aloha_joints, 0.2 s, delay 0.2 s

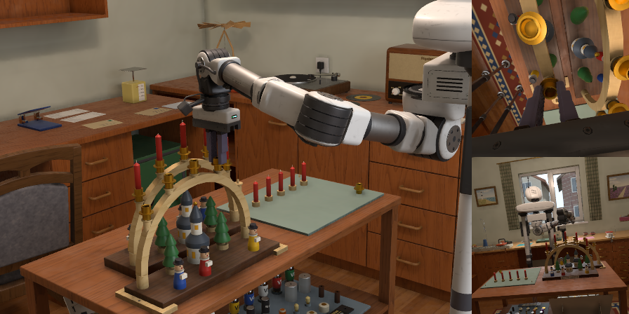R joints -75 104 77 100 73 99 72, 689 190 257, 0 0 -100, 98 -18 0, 20. Torso joints 635. Base. Camera -143 1484 706, 50 -82 -28, -86 -51 -3
[-1.312, 1.821, 1.352, 1.753, 1.282, 1.735, 1.260, 0.18, 0.635, 0.000, 0.000, 0.000]

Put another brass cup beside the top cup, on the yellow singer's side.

[-1.312, 1.820, 1.354, 1.753, 1.282, 1.735, 1.260, 0.31, 0.635, 0.000, 0.000, 0.000]
